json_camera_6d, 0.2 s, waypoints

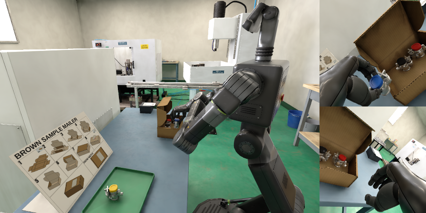R 273 19 1286, -27 82 51, -78 -49 38, 21, tips 15 29 124, 21 64 125, 4 65 126, -13 66 121, -28 67 109. L 112 90 1086, -22 88 42, 89 35 -28, 22, tips 15 -28 124, 25 -68 125, 6 -62 124, -11 -43 56, -22 -42 51. Base. Camera 1409, -2 -94 -34
{"right": {"position": [0.273, 0.019, 1.286], "rotation": [-0.561, 0.297, -0.773, -0.784, -0.490, 0.380], "gripper": 0.021, "thumb": [0.015, 0.029, 0.124], "index": [0.021, 0.064, 0.125], "middle": [0.004, 0.065, 0.126], "ring": [-0.013, 0.066, 0.121], "little": [-0.028, 0.067, 0.109]}, "left": {"position": [0.112, 0.090, 1.086], "rotation": [0.397, -0.317, 0.862, 0.892, 0.354, -0.281], "gripper": 0.022, "thumb": [0.015, -0.028, 0.124], "index": [0.025, -0.068, 0.125], "middle": [0.006, -0.062, 0.124], "ring": [-0.011, -0.043, 0.056], "little": [-0.022, -0.042, 0.051]}, "base": [0.000, 0.000, 0.000]}

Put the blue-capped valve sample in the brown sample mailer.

{"right": {"position": [0.273, 0.019, 1.286], "rotation": [-0.560, 0.297, -0.773, -0.784, -0.491, 0.380], "gripper": 0.021, "thumb": [0.015, 0.029, 0.124], "index": [0.022, 0.064, 0.125], "middle": [0.004, 0.065, 0.125], "ring": [-0.013, 0.066, 0.121], "little": [-0.028, 0.067, 0.109]}, "left": {"position": [0.121, 0.071, 1.133], "rotation": [0.420, -0.322, 0.848, 0.882, 0.366, -0.298], "gripper": 0.008, "thumb": [0.017, -0.055, 0.113], "index": [0.022, -0.050, 0.120], "middle": [0.006, -0.051, 0.119], "ring": [-0.011, -0.043, 0.055], "little": [-0.021, -0.041, 0.051]}, "base": [0.000, 0.000, 0.000]}
